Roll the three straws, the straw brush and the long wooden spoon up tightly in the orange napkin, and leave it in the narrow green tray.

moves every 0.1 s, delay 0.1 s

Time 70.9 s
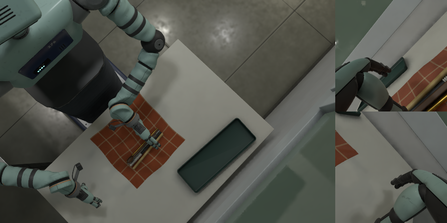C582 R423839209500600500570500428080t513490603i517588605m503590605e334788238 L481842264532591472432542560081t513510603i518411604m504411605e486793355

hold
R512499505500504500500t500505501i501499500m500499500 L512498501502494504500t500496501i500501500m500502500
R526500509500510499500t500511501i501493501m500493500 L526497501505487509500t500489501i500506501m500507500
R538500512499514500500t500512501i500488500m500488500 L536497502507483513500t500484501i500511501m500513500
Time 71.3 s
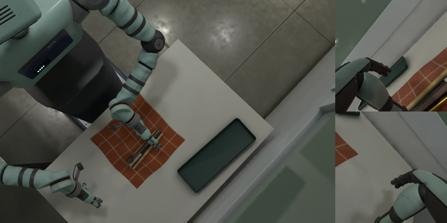C582 R425839210500600501568500427080t513490603i517587605m503590605e336790239 L483842264530592475429540558081t513510603i518412604m504411605e486793355

R546500514499517500500t500513500m500488500 L540497502507481515500t500486500i500514500m500513500e504492490
R549501515499519500500t500512500m500488500 L540496502507480515500t500488500i500512500m500513500e505489486
R549501515499519500500t500512500i500494499m500488500 L539495501507481514500t500494500i500511500m500512500
R548500516499519500500t500506500m500489500e562503519 L532496501506485512500t500493500i500506500m500505500
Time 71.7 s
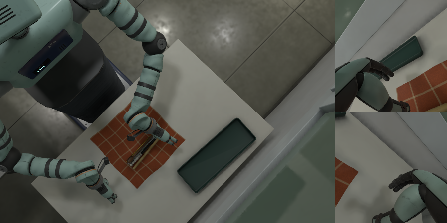C582 R447840216500600500544500410054t513507604i517575605m503574605e366800248 L502842265512599493407513534051t513492604i518428605m504428605e487789349

R544499515499517499500t500504500i500494500m500495500 L522497502505489509500i500505500m500505500
R534499511499513499500t500502500i500495500m500497500 L511497502502494504500i500501500m499500500
R522499508500509500500i500498500 L502498501500498501500t500494500i500504500m500502500
R511498505t500506500i500496500m500497500 Lt499500500i500501500m500501500
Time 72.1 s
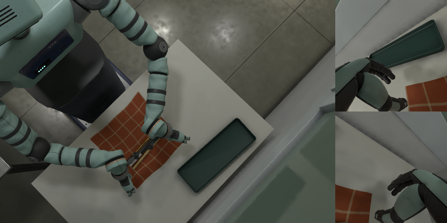C582 R463841221500600500524500403042t513513604i517568605m503567605e383799254 L510841266501600500402501522041t513487604i518433605m504433605e488787346

Rt499500500i500499500m500499500 L499498500t500496500i500504500m500502500
Rt500504500i500496500m500498500 Lt500502500i499500500
Rt500498500i500499500m500501500 Li500499500
Li500499500
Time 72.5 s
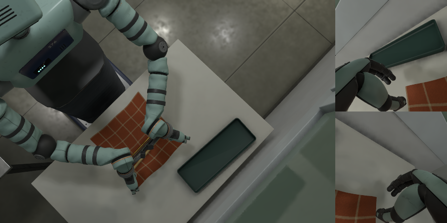C582 R466841222500600500520500402037t513515605i517565605m504565605e387798256 L510841266500600500402501521036t513484604i518436605m503434605e488787346

Rm500501500
hold
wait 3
R499499499 L498498500
hold
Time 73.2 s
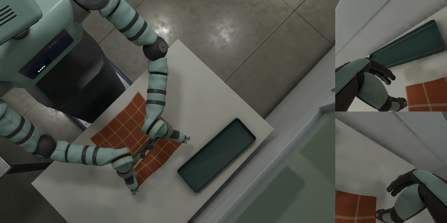C582 R466841221500600500521500402038t513514605i517565605m504565605e387798255 L510841266501600499402501521039t513486604i518435605m503435605e488787346

R499498500
L499498501
R499498501
R499499501
R499505501500501500500e501505499 L499505500e484520499
R499514501e502515498 L499514500e467544499
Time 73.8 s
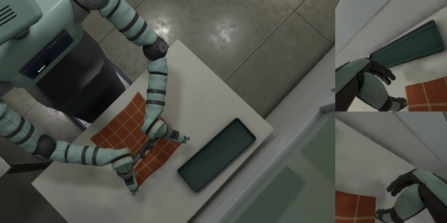C582 R466841221500600500520500402038t513514605i517565605m504565605e387798255 L510841265501600499402501522039t513486604i518435605m503435605e485790346

R499519501e501524498 L499520501501500500500e460553497
R499517500e501526498 L500518501e458549493
R500511499e501520498 L500512502e457537490
R500502500e501509498 L500503502e459521488
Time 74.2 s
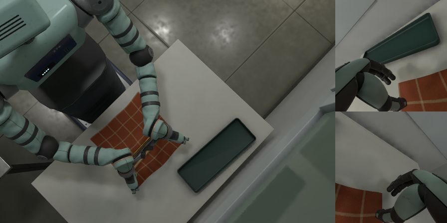C582 R466849221500600500520500402038t513514605i517565605m504565605e387807255 L510849265499600500402499522039t513486604i518435605m503435605e472807344

Re501500499 Le474506491
hold
hold
hold
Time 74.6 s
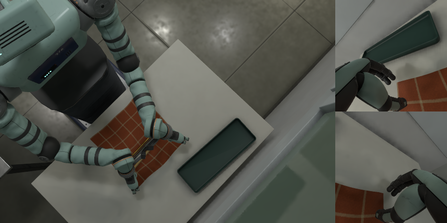C582 R466850221500600500520500402038t513514605i517565605m504565605e387809254 L510850265500600500402500522039t513486604i518435605m503435605e460813341

R500507501 L500507501e506499502
R500514502 L500514501e511499504
R500513501499500500500 L500513501e509499503
R500510501 L499510501499500500500e504499501
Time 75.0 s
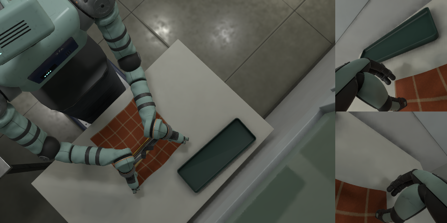C582 R466854222500600500520500402038t513514605i517565605m504565605e387809255 L510854266501600500402500522039t513486604i518435605m503435605e462813342

R499509501 L499509500
R499508501 L499508501
hold
R500500501 L500500501
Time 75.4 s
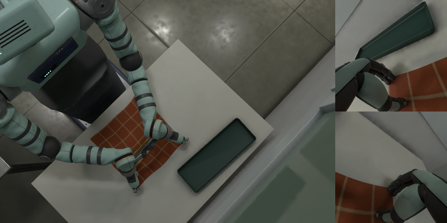C582 R466859222500600499520499402038t513514605i517565605m504565605e387809255 L510858265501600500402501522039t513486604i518435605m503435605e463813342

hold
hold
R499499502t500503500i500498500m500497500 L498501501500500499500t500497500i500503500m500502500
R499499503499500500500t500505500i500495500m500495500 L497501501t500495500i500505500m500505500
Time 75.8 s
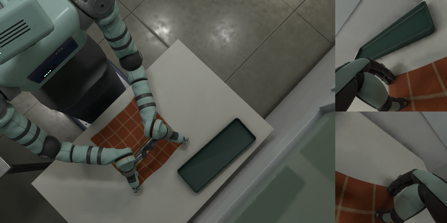C582 R466859222500600499520499402038t513514604i517565605m504565605e387809255 L510858265501600500402501522039t513486604i518435605m503435605e463812342

R499499504t500505500 L496500502500500499500
R499500504499500500500t500505500i500496500m500495500 L496501502t500496500i500505500m500505500
R499500504t500504500i500496500m500495500 L497501502500500499500t500496500i500505500m500505500
R499500504498500500500t500504500i500496500m500495500 L496501502500500498500i500505500
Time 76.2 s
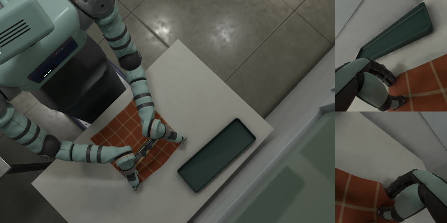C582 R466859223500600498520498402026t512520604i517559605m504559605e387810256 L508858266502600499402502522027t513481604i518442605m503441605e462813343

R499500503t500504500i500496500m500495500 L496501502t500497500i500505500m500505500
R499500504498500500500t500504500i500496500m500495500 L496501501500500498500t499497500i500505500m500505500
R500500504t500504500i500496500m500495500 L496501501t499498500i500505500m500505500
R500500505497500501500t500504500i500495500m500495500 L495501501501499497500t499498500i500505500m500505500
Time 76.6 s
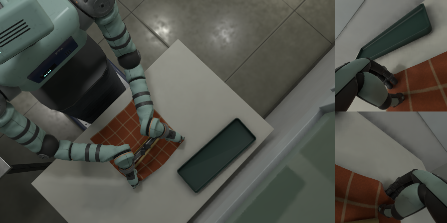C582 R465859224502600497521497402017t513524604i517555605m504553605e385811256 L507858266503600497403503522018t514477604i518447605m503447605e461814344

R500500505t500504500i500495500m500495500 L495501500t499498501i500505500m500505500
R500500506t499504500i500495500m500495500 L495500500t499498501i500505500m500505500
R500500506496502502500t499504500i500495500m500495500 L494500500503498496500t499498501i500506500m500505500
R500500505t499504500i500495500m500495500 L494501500t499497500i500506500m500505500
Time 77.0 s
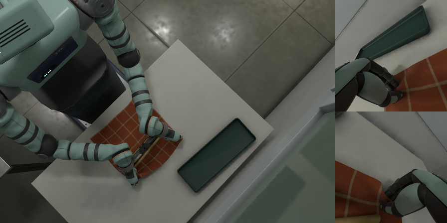C582 R465859226504600497521497402005t513530604i517548605m504546605e383812256 L506858267503600495403504523006t514472604i518454606m503453605e460815346

R501499505t500504500i500495500m500495500 Lt499497500i500506499m500505500
R501498504496501504500t499504500i500495500m500495500 L496499500504499496500t499497500i500506498m500505500
R499493504497496504500t499504500i500494499m500495500 L496493502505504497500t499497500i500505498m500504500e506498500
R496486505499490505500t500505500i500494498m500496500 L495487504505509499500t499496500m500504500e514498507
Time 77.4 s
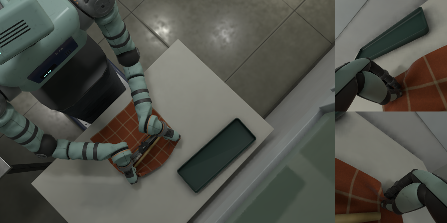C582 R465858227504600497526496403000t513532605i517544606m504541606e382812256 L505857267503600496404504527000t513470605i518458605m503459605e461816348

R494483504501488504500t500506499 L496484506504512500500t499495500e518498510
R493484503501489503500t500505499i500497499m500498499 L497484507503512502500t499494500e518497511
R496490502501493502500t501509497i499494498m500496498 L498490505502507501500t500492499e512497506
Rt501513495i499491497m500495497 L499496502501502500500t500491499m500501500
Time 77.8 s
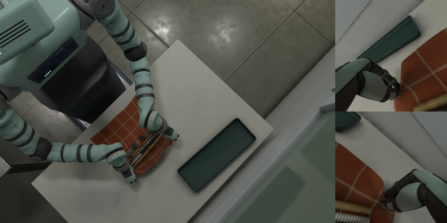C582 R463852228500600499540499408000t513532606i518543606m503540606e378812253 L504852269501600499409501541000t512469606i518458605m503461605e467815353

Rt501514495i499491496 Lt501493498i499501500
Rm501495497 Lt501489496i499505498m500503498
Lt502485495i499509497m501505498
Lt502486495
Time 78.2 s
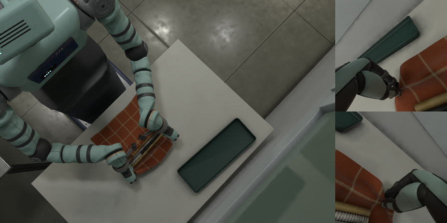C582 R463852228500600500541500409000t513533605i518542605m503539606e378811253 L504852269501600500409501542000t512466605i518457606m503462605e468815353

hold
Lt501485495
hold
hold
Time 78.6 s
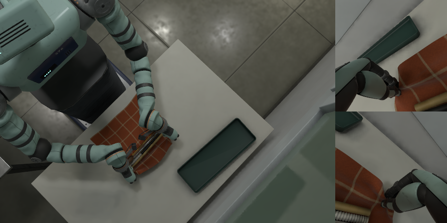C582 R463852228500600500541500409000t513533605i518543605m503540606e378811253 L503852269501600500409501542000t512466605i519457606m504462606e468815353

R497497501499493499500 L499497502499506499500i497509496e511498508
R494495502497483498500 L499495505498517498500
R492494503496477497500 L498494508497524496500
R491494503496474496500e471487473 L498494509497526496500
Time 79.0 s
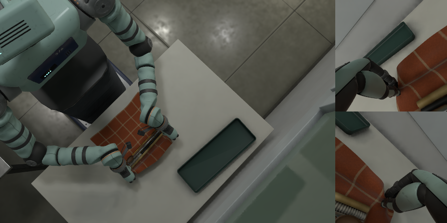C582 R461851228502600497555496417000t513533605i518542605m503540606e374811250 L503851270503600497418504556000t512465605i517456606m504462606e472814357

R490496503495473495500 L498495509495527495500
R490497503494474493500 L498497510492526494500
R489498504493476489500 L497498511489524494500
R487499506493478486500i499490496 L496499511486522493500e519487536
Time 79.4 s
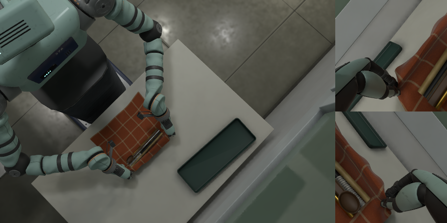C582 R458850230517598491584480449000t514533605i518544606m503539605e357804238 L501850273509598483450519584000t512465605i517455606m504462606e484810375

R487501506493478484500 L495501512484522492500
R488502505492478483500 L495502512483522493500
R488504507492484482500 L495505512482516494500
R488507509494492481500 L494508512480508494500
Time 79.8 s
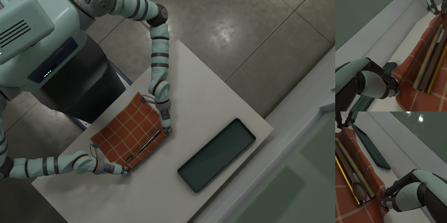C582 R455850233541591489587458476000t515535605i519545606m503538605e346802237 L499850276510591459477542588000t512465605i517455606m504462606e488806386

R489507506496497485500 L495506510485503496500
R493504502497499493500 L497502506493501498500
hold
L502500501
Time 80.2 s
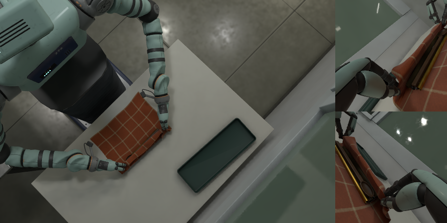C582 R452853236556582488580443483000t515535605i519545606m503538605e339811250 L497852279512582443483558580000t512465605i517455606m504462606e479811392

hold
R498498499
hold
hold
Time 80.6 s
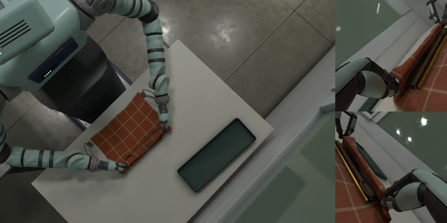C582 R452853236556582488580443483000t515535605i519545606m503538605e339811250 L497853279511582443483558580000t512465605i517455606m504462606e479811392

hold
hold
hold
hold
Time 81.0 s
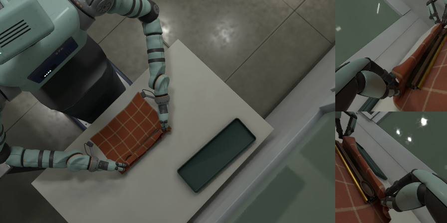C582 R452853236556582488580443483000t515535605i519545606m503538605e339811250 L497853279511582443483558580000t512465605i517455606m504462606e479811392

hold
Rt499509496i498490496m500499499 Lt502489497i500510497m500502498
Rt498498499i499501499m500510501 Lt501501499i501499499m500491500
Rt498485500i499514500m500520501 Lt500515500i501487500m499478502
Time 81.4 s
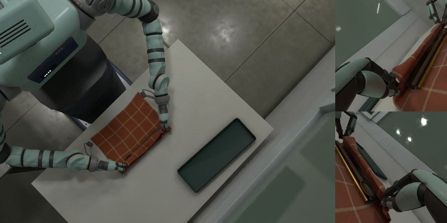C582 R452853236556582488580442483000t515535605i519545606m503538605e339811250 L497853279511582443483558580000t513465605i518454607m504461606e479811392

Rt498479500i499518500m500521501 Lt499521499i500482499m499476500
Rt499481500i499518499m500519500 Lt499520499i500482499m499485499
Rt499489500i499510499 Lm500491498
Rt500496500
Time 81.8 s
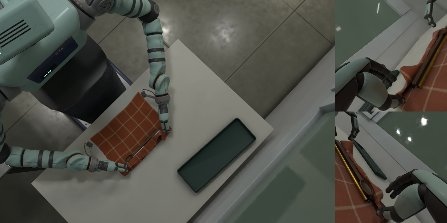C582 R452853235556582487580443483033t513516605i518563606m503562605e338810250 L497853279512582444483558580033t512484605i518437605m503439606e479811392

Rt500499500 Li500499500
hold
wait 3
R497498504 L497498503
R491498509 L491498509
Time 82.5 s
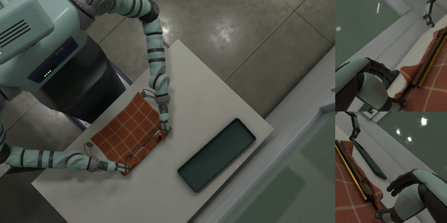C582 R452853235556582487580443483039t513513605i518565605m503565605e339810250 L497853279512582444483558580039t512487604i518435605m504435605e479811392

R487497513 L487496514
R486495515 L485495515501500500500
R485491516501498504500 L483492516505502500500
R484484519502495513500 L480485518513505501500
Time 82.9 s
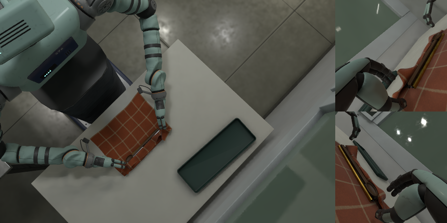C582 R447852240556582487580443483039t513513605i518565605m503565605e333811253 L493852284512582444483557580039t512487604i518435605m504435605e476812398

R480484523502493519500 L477484522519507502500
R474491528503492522500 L472491527522508503500
R471498532503492523500 L468498531522508503500
R469504533503492523500e510478477 L467504533521508502500
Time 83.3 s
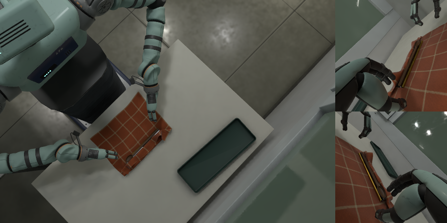C582 R436847252531595495594469490039t513513605i518565605m503565605e332795235 L480847296505595470491531595039t512487604i518435605m504435605e490799403

R472507530503493520500e511486484 L469507530519507502500
R479507523502495515500e509493491 L476506523515505502500
R486504515501496510500 L485504515510504501500
R494501507 L493501506
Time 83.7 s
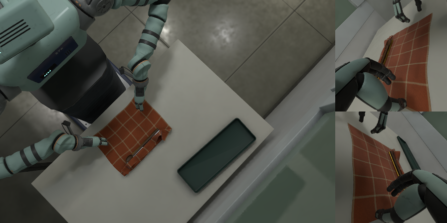C582 R425850263508600499600492498039t513513605i518565605m503565605e335791231 L469850307501600492499508600039t512487604i518435605m504435605e492796403

R498500502 L498500502
hold
hold
R500508501 L499508500501500501500
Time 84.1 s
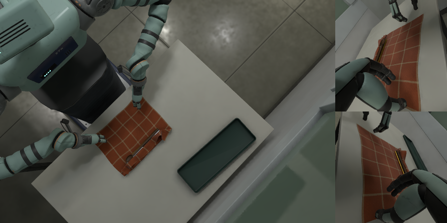C582 R424851265504600499600496500039t513513605i518565605m503565605e335791231 L467851309501600496501504600039t512487604i518435605m504435605e493796402

R501517502501501500500 L499517500
R500517501 L500517500
R500513501500500500500 L500513501
R499507501 L499507501
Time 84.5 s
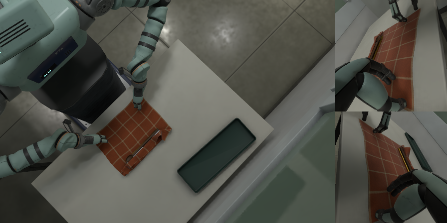C582 R424858265503600500600497499039t513513605i518565605m503565605e336795233 L467858309500600497501503600039t512487604i518435605m504435605e491798402

hold
Lt501500501
R500500500 L500500500500500500500
Lt502500501
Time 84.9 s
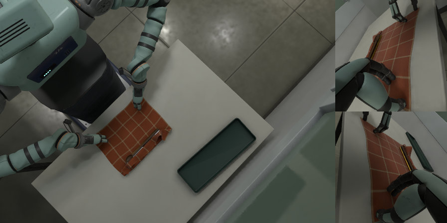C582 R424858265503600500600497499038t512514604i518565605m503565605e336795233 L467858309500600497501503600039t512487604i518435605m504435605e491798402

Rt500503500i500497500m500497500 Lt502497500i500503500m500502500
R501500500t500505500i500495500m500495500 L500501499t501495500i500505500m500505500
R503500500500500499500m500495500 L500501498499500500500
R503500500500500498500t500505500i500495500m500495500 L500501498498500500500t501495500i500505500m500505500
R503500500i500495500m500495500 L500501497t501495500i500505500m500505500
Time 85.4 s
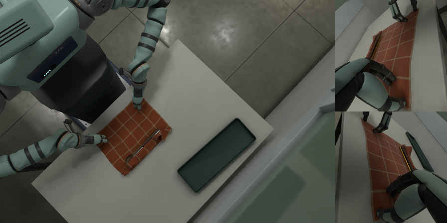C582 R424858265503600500600497499032t512516604i518561605m503561605e336795233 L467858308500600497501503600033t512485604i518439605m504439605e491798401

R503500500500500498500t500504500i500495500m500495500 L500501497i500505500m500505500
R503500500t501504500i500495500m500495500 L500501497498500500500t500495500i500505500m500505500
R503501500500500498500t501504500i500495500m500495500 L500501497t500495500i500505500m500505500
R503501500t500504500i500495500m500495500 L500501497498500500500i500505500m500505500
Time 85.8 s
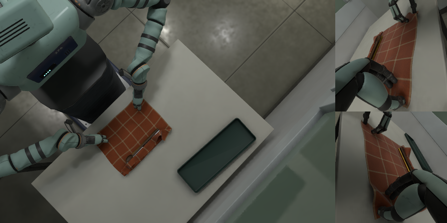C582 R426858265505600500600495499023t512520604i518555605m503555605e337795234 L467858307499600495501505600025t512482604i518445605m504445605e491799400

R503501500t500504500i500495500m500495500 L500501497498500500500t500495500i500505500m500505500
R503501500500500498500t500504500i500495500m500495500 L500501497498500500500t501495500i500505500m500505500
R503501500t500504500i500495500m500495500 L500501497t501495500i500505500m500505500
R503501500t500504500i500495500m500494500 L500502497498499500500t501495500i500505500m500505500
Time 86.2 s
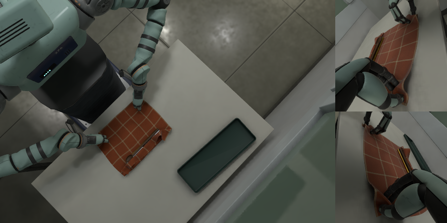C582 R427858265507600501600493499013t512524604i518549605m503549605e337796234 L467858306499600493501507600014t512478604i518451605m504451605e491799400

R503501500499500498500t501504500i500494500m500494500 L500502497t500495500i500506500m500505500
R503500500t501504500i500494499m500494499 L500501498498500500500t500495500i500506499m500505500
Rt500504500i500493498m500494499 Lt500496500i500507498m500505500
R501499500500502500500m500495500 L500500499500499500500t500496500m500505500
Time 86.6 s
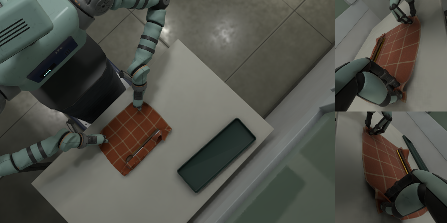C582 R429858265509600500600491499001t513529604i518543606m503542605e337797234 L467858304499600491501509600003t512472604i518457606m504457605e490800400

R501493497501507502500t500504500 L502494498503493500500t500496500m500504500
R502487495501512505500t500505500 L505487497505487500500t500495500i499503499
R503484494500514506500t500506500 L506484497506486500500t500494500
R503484495500514505500t500504499i500499500 L505485498505487500500t500493500
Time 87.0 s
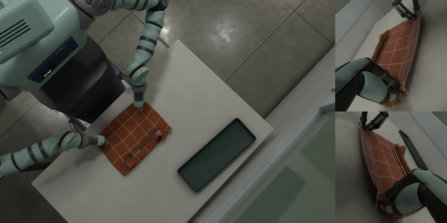C582 R429856264505600500599495489000t512529605i518541605m503539606e338798235 L469856303499600495490505599000t512470605i519459605m504460606e488802399

R501490497500509503500t501509497i499496498m501496497 L503490499503492500500t501494499i499501500
Rt501513496i499492497m501495497 Lt501490497i499505498m500504497
R500498500t501513496m501495497 Lt502486495i499509497m500506497
L500499501500500499500t502485494i499510496m500507496
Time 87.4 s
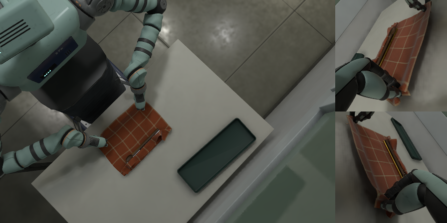C582 R430852262500600500597500476000t513531605i518542605m503540606e340800237 L470852303499600500478499598000t512468606i518457606m503459607e487804396

Lt502486495
Lt501486495
hold
R500498499500501500500 L501497499500499500500
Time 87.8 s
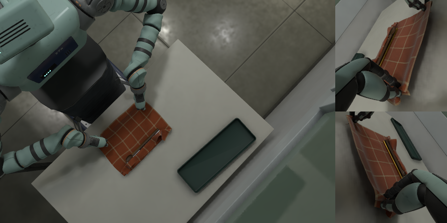C582 R430852262500600500597500476000t513531605i519542605m504540606e340800237 L470852303500600500478499598000t513468605i519458606m502461606e487804396

R505492492501507502500 L508491494502492501500e503501490
R511485484501515503500 L516485488503485501500
R516480479502520504500e522505499 L522480483504480502500
R518477476502523504500i498492497e527505499 L525478481504477502500
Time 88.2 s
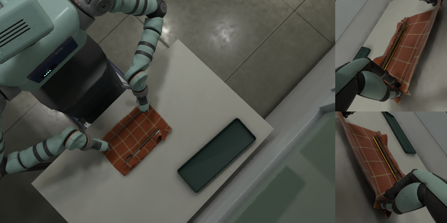C582 R434848257497600502592504461000t513531605i519542605m504540606e343801237 L475848299498600503463496593000t513468605i519457606m502461606e487805392

R520479474502525504500t500513496e531506502 L526479479505475501500
R521483472502525505500 L527483477505475502500
R522488470506523507500 L529489476507477506500
R524493470510520508500 L530494475509480510500
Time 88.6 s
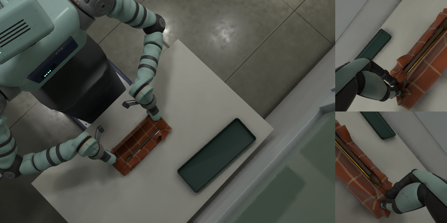C582 R443840246491599510571513431000t514531605i518542605m504540606e357804238 L487840289490599509432487572000t513467605i519457606m502462605e485809377

R525498469512518509500 L530499474509481511500
R526503469512518509500 L530503473508482511500
R525505470512518508500 L530505474508482512500
R523506472511517507500 L528506476508483511500
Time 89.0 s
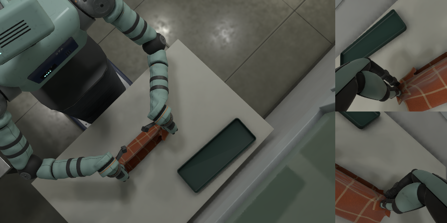C582 R456841232484592535543539418000t514531605i518542605m504540606e379800237 L501841275465592517419461544000t513467605i519457606m502462605e486804352

R520507476509513506500 L523507479506488509500
R516508481507507504500 L519508483504493506500
R512508484506503502500 L516508487502496504500
R511509485505501502500 L515509489501499503500
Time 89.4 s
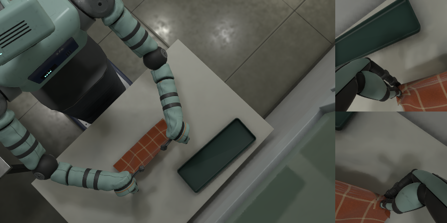C582 R464844224483586548529551419000t514531605i517542605m504540606e390795238 L508844267453586518419449530000t513467605i519457606m502462605e487797340

R511511486505500502500 L514511489501500502500
R511511486505500501500 L514512489501500502500
R509510487504500501500 L512510491500500502500
R508509489503500501500 L509507493500500501500
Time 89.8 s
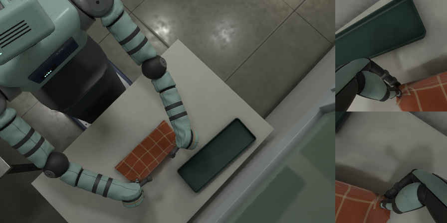C582 R469849219480580556527560424000t514531605i517542605m504540606e402787240 L514850262448583520422444528000t513467605i519457606m502462605e487787328

R504505493 L506504497
R499500497499500500500 L503500502
hold
L500497504
